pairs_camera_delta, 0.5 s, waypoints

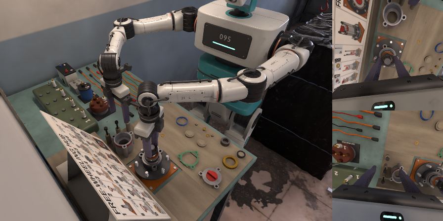R -201 17 947, -1 73 68, 72 48 -50, 85. L -54 141 815, -1 73 68, 39 -63 68, 45. Base. Camera 1602, 1 -73 -68

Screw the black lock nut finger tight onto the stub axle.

R: position x=+0 y=+0 z=+0 | L: position x=+0 y=+9 z=+8 rotation rx=+0.0 ry=-0.1 rz=+0.0 grip=-8
